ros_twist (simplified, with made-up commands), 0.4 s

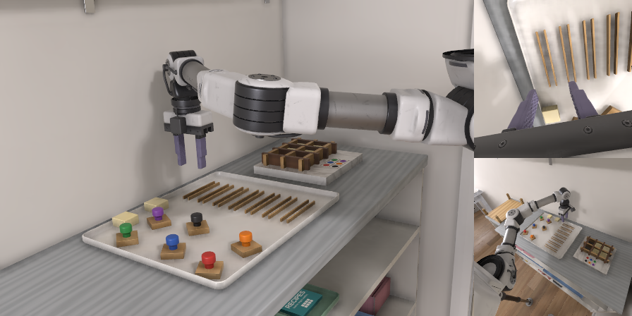R 849 -10 93, 0 0 -100, -100 7 0, 50. Base. Camera 168 886 435, 50 -81 -29, -86 -51 -6

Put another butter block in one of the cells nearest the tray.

twist: {linear: {x: 0.065, y: 0.189, z: -0.036}, angular: {x: 0.00, y: 0.00, z: 0.00}}
gripper: {position: 0.050}
cmd_vel: {linear: {x: 0.000, y: 0.000}, angular: {z: 0.000}}
